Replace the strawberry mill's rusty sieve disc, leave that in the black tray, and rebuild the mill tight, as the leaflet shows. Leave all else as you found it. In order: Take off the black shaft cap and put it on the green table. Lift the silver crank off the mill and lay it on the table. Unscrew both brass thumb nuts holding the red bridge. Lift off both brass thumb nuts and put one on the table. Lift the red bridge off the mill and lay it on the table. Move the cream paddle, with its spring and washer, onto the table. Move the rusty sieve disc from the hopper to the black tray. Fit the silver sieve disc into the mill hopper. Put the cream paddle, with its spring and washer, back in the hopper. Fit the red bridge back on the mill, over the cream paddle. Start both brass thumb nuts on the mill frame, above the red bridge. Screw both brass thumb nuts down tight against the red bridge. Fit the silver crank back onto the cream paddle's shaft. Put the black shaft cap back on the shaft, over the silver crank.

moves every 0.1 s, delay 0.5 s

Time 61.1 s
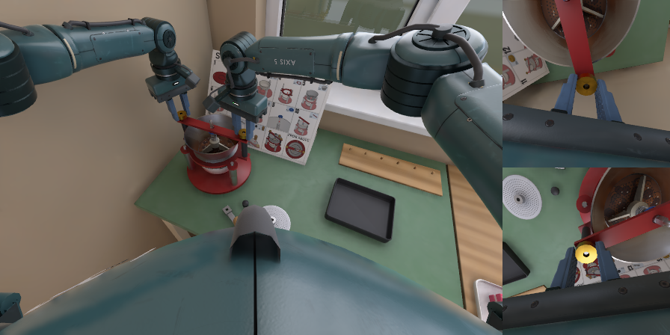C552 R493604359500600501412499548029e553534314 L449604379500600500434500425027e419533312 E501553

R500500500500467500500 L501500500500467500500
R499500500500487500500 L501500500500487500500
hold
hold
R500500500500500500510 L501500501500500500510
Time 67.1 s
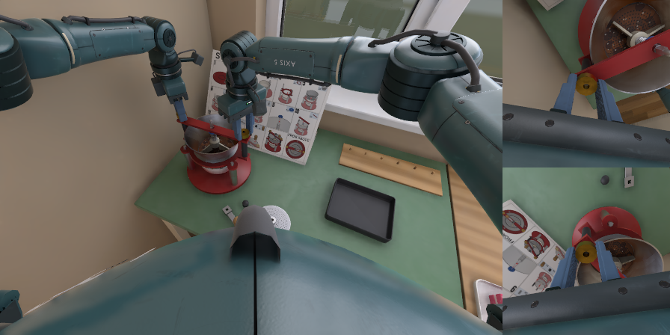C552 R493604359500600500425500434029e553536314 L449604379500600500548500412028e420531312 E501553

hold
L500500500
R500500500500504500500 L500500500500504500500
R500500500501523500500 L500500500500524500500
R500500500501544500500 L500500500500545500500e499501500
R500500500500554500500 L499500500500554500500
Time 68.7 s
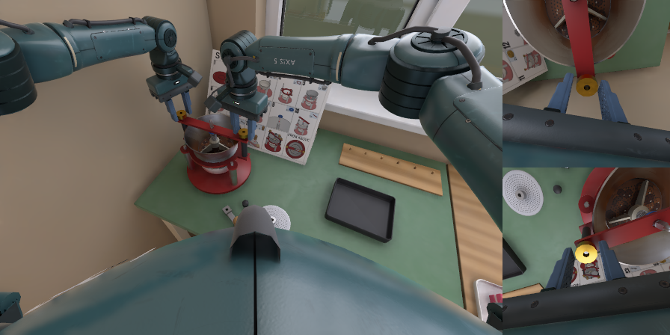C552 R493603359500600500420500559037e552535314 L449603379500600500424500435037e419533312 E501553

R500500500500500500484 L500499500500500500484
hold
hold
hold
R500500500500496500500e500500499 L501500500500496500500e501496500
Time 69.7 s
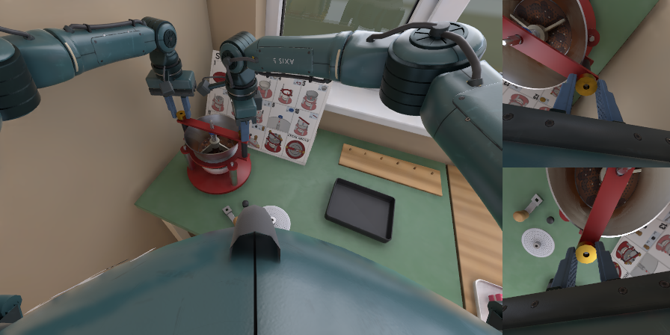C552 R493604359500600500479500598027e552534314 L449604379500600500400500502029e419534312 E501553

R500500500499452500500 L501500500501452500500
R500500500499453500500 L500500500500453500500
R500499500499452500500 L500500500500452500500
R500499500500452500500 L500499500500452500500
R500499500500453500500 L500499500501452500500e500495500
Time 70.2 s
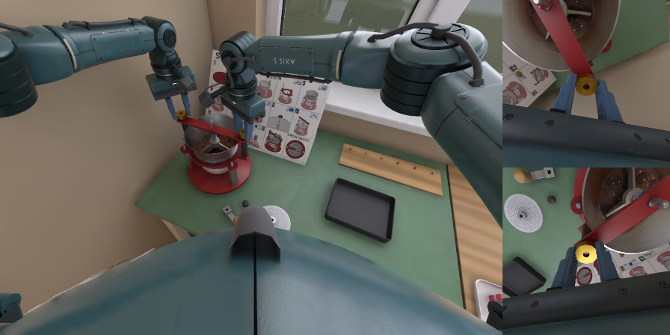C552 R493604359500600500421500561027e552534314 L449603379500600500423500436029e419532312 E501553

R500499500500453500500 L500499500501452500500
R500499500499456500500 L500498500501456501500
R500499500499471500500 L500499500500472500500
R500499500500488500500 L500499500500489500500
hold
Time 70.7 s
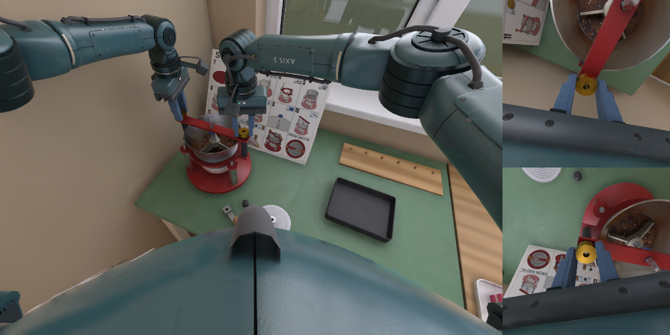C552 R493603359500600500401500487027e553535314 L449603379500600499490499401029e420531312 E501553

R500500500
R501498500500501500500 L501497500
R506488501500503500500 L505486498500502500500
R515479504500507500500 L512474494500506500500e499482498
R537482508500514500500 L530471483500512500500e500476497
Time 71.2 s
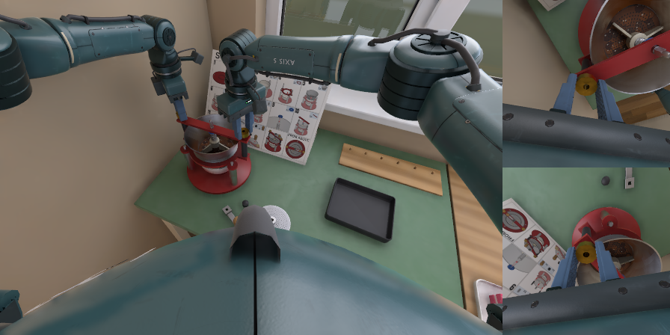C552 R493603359500600500426500433027e553536314 L449603379500600500548500412029e420530312 E501553

R554492511500522501500 L544476474499518500500e504479498
R564500514500528500500 L554484469499523500500e508484499
R565504515500531500500 L557490467499526500500e514490502
R564507514500533500500 L557498466500528499500e518494504
R564509513500534500500 L556505467499529499500e523499505
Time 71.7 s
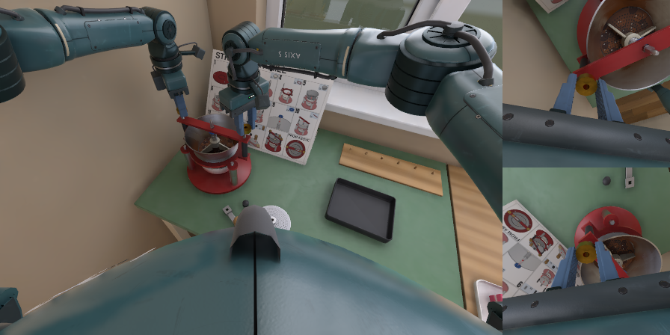C552 R498597360500600500421500439027e559532314 L452596377500600500543500410029e420524311 E501553

R564510514500534499500 L556512467499530500500e528504506
R563511514500532499500 L554520468500531500500e532509507
R560511514500529499500 L550529471500531499500e531515506
R556511512500525500500 L544537474499531499500e532522505
R547509510500518500500 L538548478499531499500e533530504
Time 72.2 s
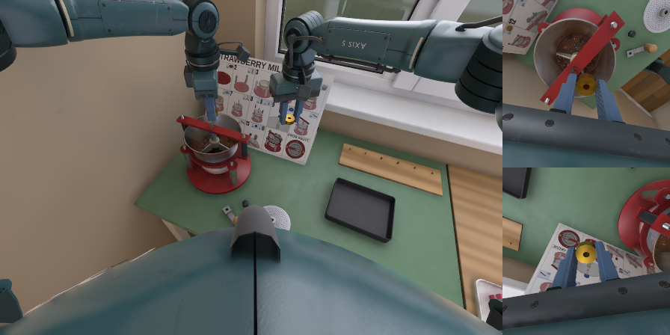C552 R531599368499600500401499488027e581532311 L481590360500600500499500400029e427519312 E501553

R534506507500512500500 L530555482500529500500
R517503504 L520559487500528500500
R506501502501502499500 L512562492500527499500
L506563496500524499500e517540494
R500499500500500500500 L502559499501520499500e515537492
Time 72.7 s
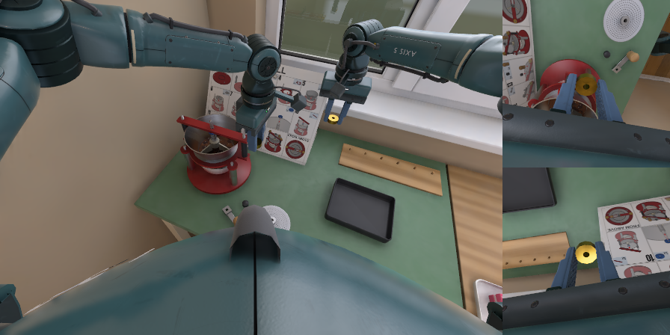C552 R560604375500600500407500537027e590535307 L505603346500600499450499413029e441525315 E501553

L500550500501515500500e513533491
L499538500500509500500e509526491
L499525500
L500514500
L499506501501500500500
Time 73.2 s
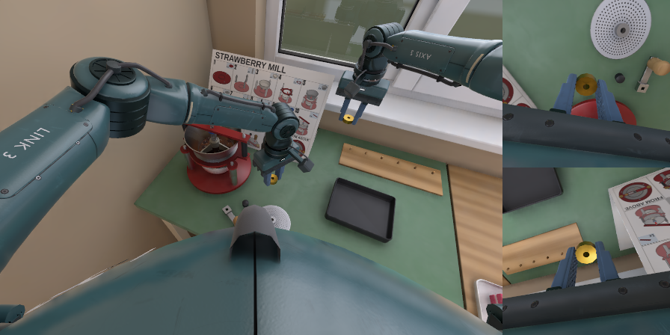C552 R569606377500600501412500547027e592536306 L516637340500600499413499451029e456550313 E501553

L499502500
hold
hold
L500500500
hold
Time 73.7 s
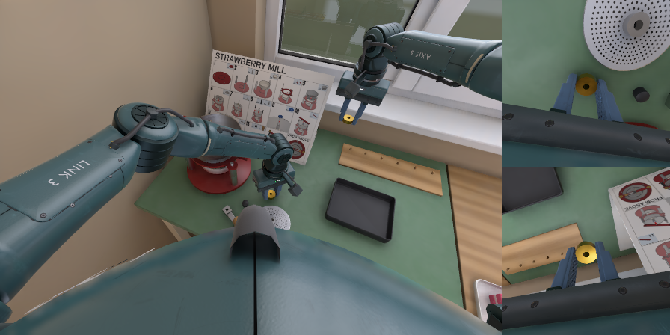C552 R569605377500600500412500547027e592536306 L516652340500600499408500462029e459559310 E501553

hold
hold
L500500500500500500514
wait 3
L500494500
L500480500
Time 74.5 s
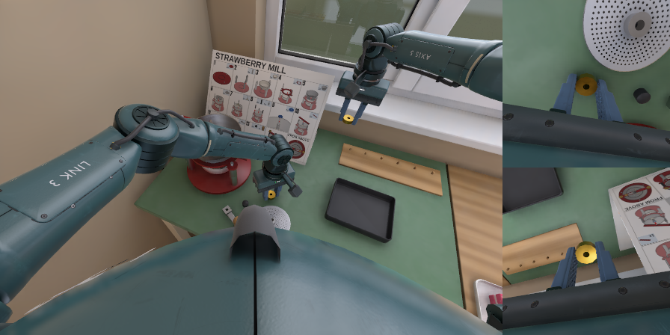C552 R569606377500600500412500547027e592536306 L516652340500600500408500462029e459558310 E501553

L499463501
L498447502e484463511
L495438504e482457510
L491434507e478457507
Re500499500 L484436510e476461504
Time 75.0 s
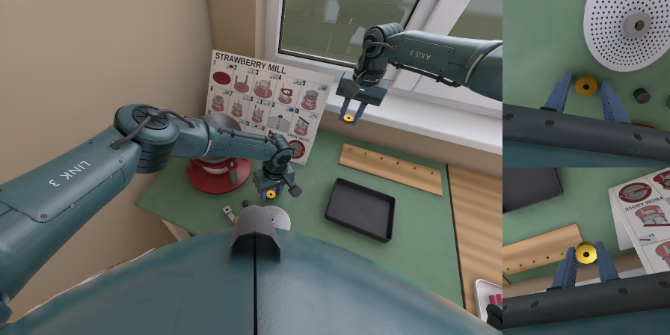C552 R569606377500600500412500547027e592536306 L516652340500600500408500462043e459558310 E501553

L476440516e474465502
L467447522499496500500e470469499
L458457527499488500500
L452467531500478500500
L450479532500469501500
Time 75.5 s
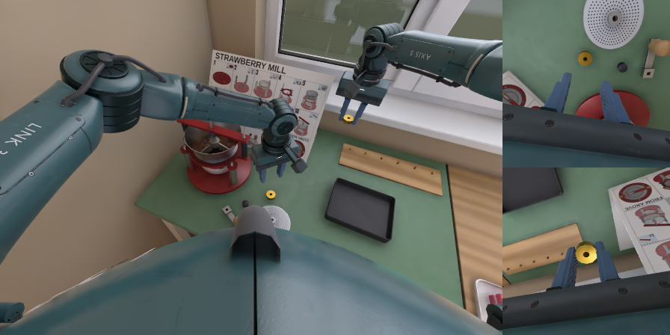C552 R569606377500600500412500547027e592536306 L513625342500600500407500462043e450540315 E501553

L450489532500465501500
L451498532500465500500e482499497
L456504529500470500500
L464505524500477500500
L477506514500487500500
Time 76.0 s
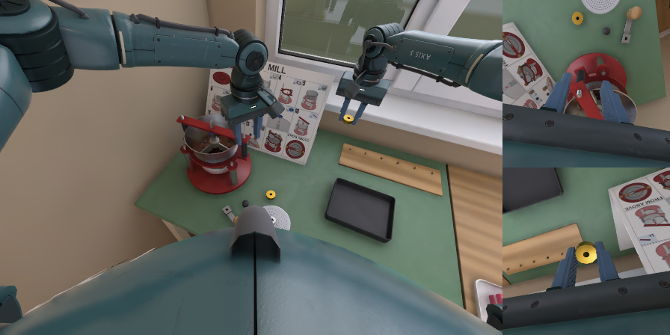C552 R569606377500600500412500547027e592536306 L495599353500600500415500447043e433525314 E501553

L488503507500494501500
hold
hold
hold
hold
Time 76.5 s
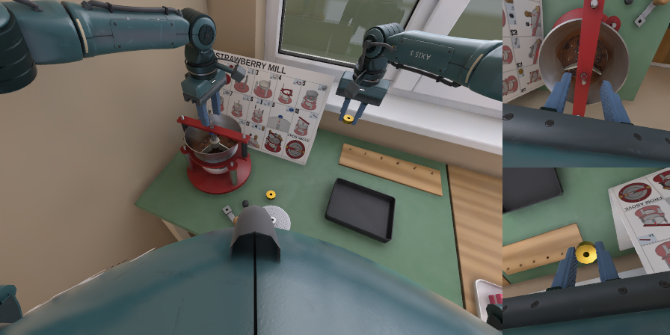C552 R569606377500600500412500547027e592536306 L471597369500600499457500410043e424526312 E501553

L500509500
L501517500
L500520500
L500515500501500500500
L500512500
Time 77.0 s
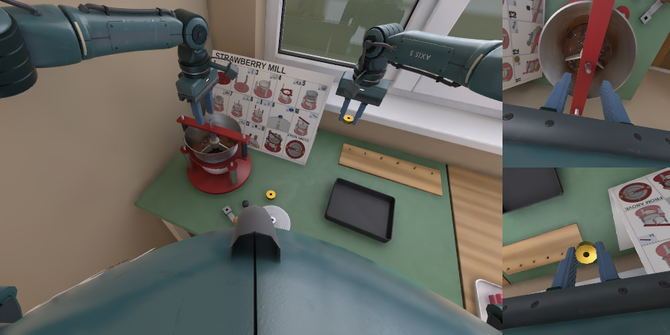C552 R569606377500600500412500547027e592536306 L468598370500600499462499408043e424526312 E501553

L500509500
hold
hold
hold
L500500500500500500472
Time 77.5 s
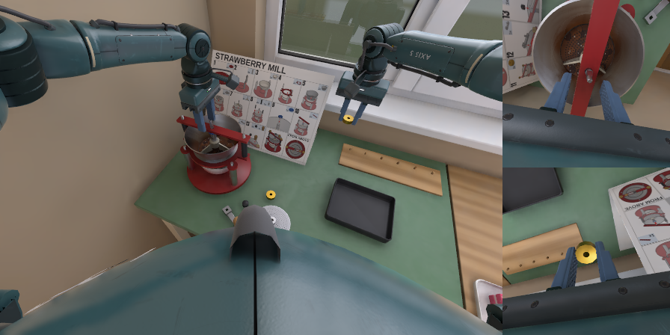C552 R569606377500600500412500547027e592536306 L468606370500600500461500408043e425531313 E501553

hold
hold
hold
hold
hold
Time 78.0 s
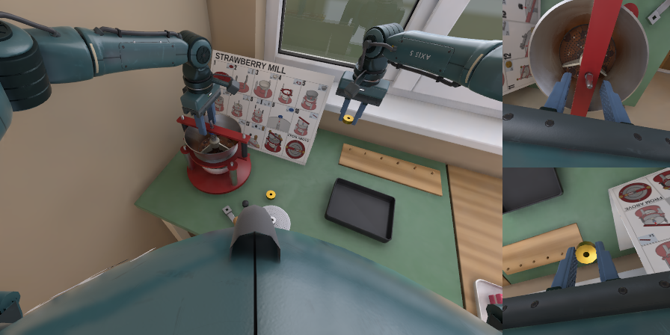C552 R569606377500600500412500547027e592536306 L468607371500600500461500408040e425532313 E501553

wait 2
L500488500
L500476500e497486498
L500469500e498480498
L500469500
L500469500
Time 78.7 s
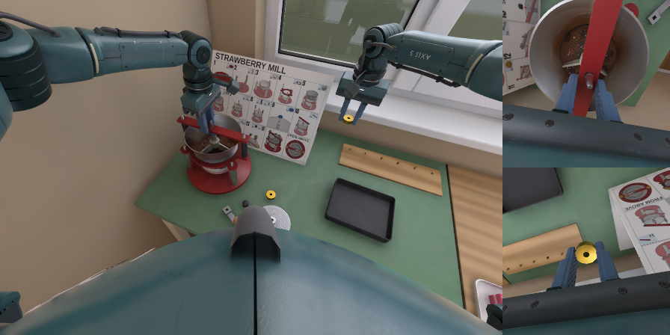C552 R569606377500600500412500547027e592536306 L468607371500600500462500408025e425532313 E501553

L500470500
L500472500
L500475500
L500485500
L500494500
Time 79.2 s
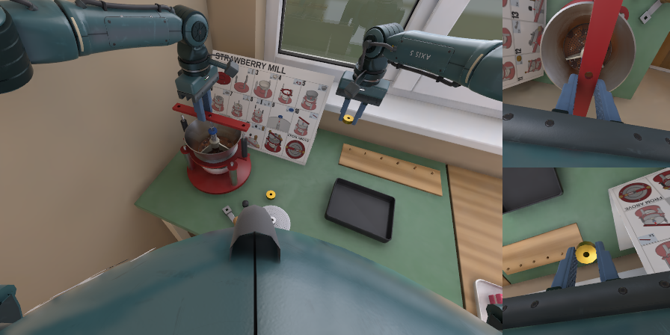C552 R569606377500600500412500547027e592536306 L468595371500600500461500408025e424525312 E501553

L500499500
hold
B500499499
B498495492
B495488480
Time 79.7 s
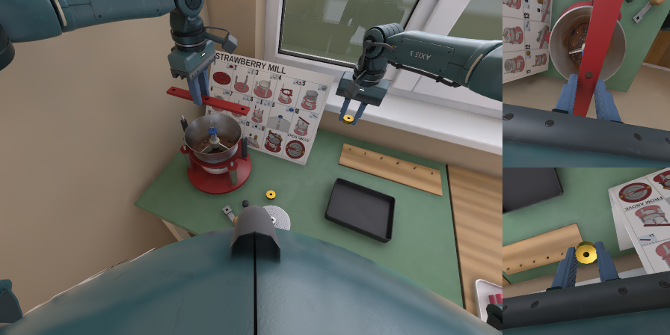C552 R569606377500600500412500547027e592536306 L468583370500600500461500408025e423519311 E501553

B492480466
B490474457
B489471453
B489472455
B491478463
B494486476
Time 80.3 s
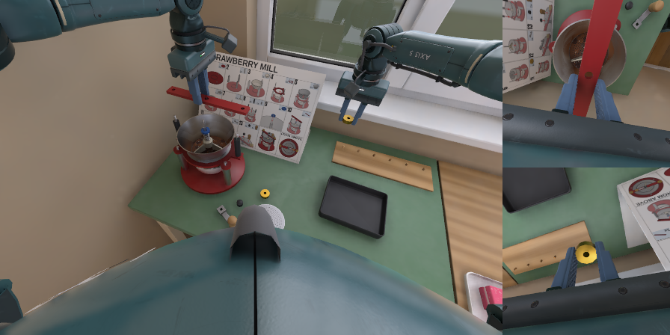C552 R569606377500600500412500547027e593536306 L468583370500600500461500408025e424519311 E501553

B498494489
B502494491
B506487483
B508480474
L505499500500500500500 B508479472
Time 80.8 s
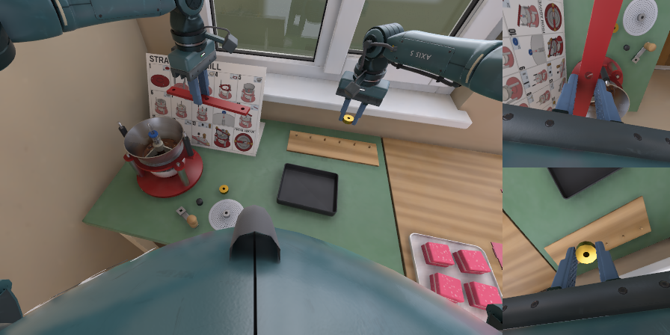C552 R569606377499600500412499547027e590536308 L468583370499600500461500408025e421519311 E501553

B506484479
hold
hold
hold
hold
